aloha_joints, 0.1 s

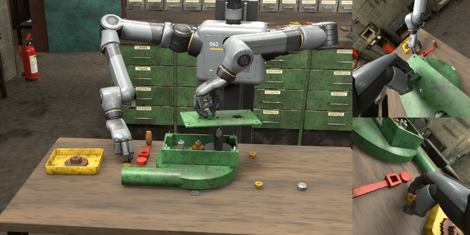R joints 76 93 -104 114 91 -18 -2, 544 -332 17, 0 0 -100, 82 57 0, 39, tips 17 19 124, 26 75 125, 6 75 125, -13 40 67. L joints 98 50 -82 95 118 -56 -22, 572 -27 219, -1 7 -100, -14 99 7, 8, tips 21 -34 123, 25 -61 124, 6 -57 123, -14 -43 56. Torso joints 580. Base. Camera 1935 142 763, -91 -18 -38, -20 98 0
[1.717, 0.877, -1.426, 1.659, 2.052, -0.971, -0.388, 0.09, 0.021, -0.034, 0.123, 0.025, -0.061, 0.124, 0.006, -0.057, 0.123, -0.014, -0.043, 0.056, 1.319, 1.616, -1.819, 1.983, 1.591, -0.319, -0.029, 0.41, 0.017, 0.019, 0.124, 0.026, 0.075, 0.125, 0.006, 0.075, 0.125, -0.013, 0.040, 0.067, 0.580, 0.000, 0.000, 0.000]

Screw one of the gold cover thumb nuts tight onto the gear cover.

[1.740, 0.741, -1.423, 1.549, 2.029, -0.971, -0.360, 0.00, 0.029, -0.086, 0.087, 0.023, -0.031, 0.109, 0.006, -0.035, 0.109, -0.013, -0.043, 0.056, 1.318, 1.617, -1.819, 1.985, 1.586, -0.317, -0.026, 0.42, 0.017, 0.019, 0.124, 0.026, 0.075, 0.125, 0.006, 0.075, 0.125, -0.013, 0.040, 0.067, 0.580, 0.000, 0.000, 0.000]
